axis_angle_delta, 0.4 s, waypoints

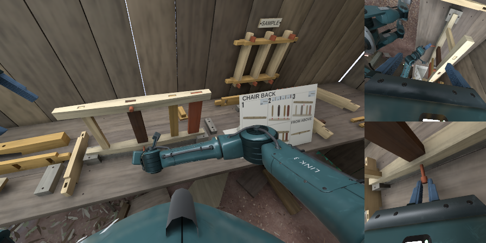R 450 169 50, 55 39 -73, 20 -92 -34, 15. L 349 372 388, 11 -43 -90, 97 24 0, 110. Base. Head 0 43. Camera 112 0 576, 73 0 -68, 0 -100 0

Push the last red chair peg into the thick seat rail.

right position: 1.4 0.3 0.2; rotation: 0.00 -1.00 -0.08 0.6; gripper: 0.2
left position: 0.0 0.0 0.0; rotation: -0.28 -0.82 -0.49 0.1
base: 0.0 0.0 0.0
